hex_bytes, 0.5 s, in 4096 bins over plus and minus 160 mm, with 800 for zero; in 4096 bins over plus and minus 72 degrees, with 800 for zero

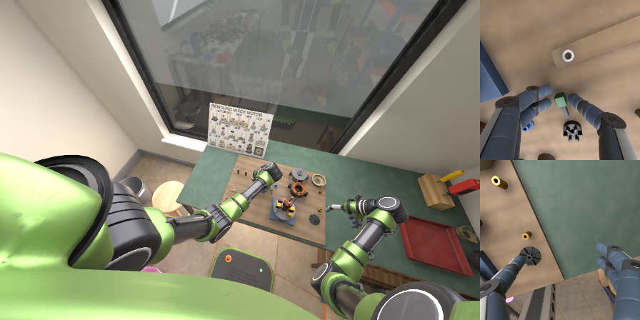R 491 802 217, 3 100 -1, 84 -3 -53, 108, tips 0 -63 145, 12 62 146, -12 62 146. L 120 880 411, 9 99 -7, -73 11 67, 24, tips 0 21 146, 12 -20 146, -12 -20 146. Base. Camera 912, 0 82 57, 100 0 0

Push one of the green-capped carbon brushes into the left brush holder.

80080080080080080024C8008008008008008008008008007FC80680F800800800FFF80076C8048008008008008C87FE800800800
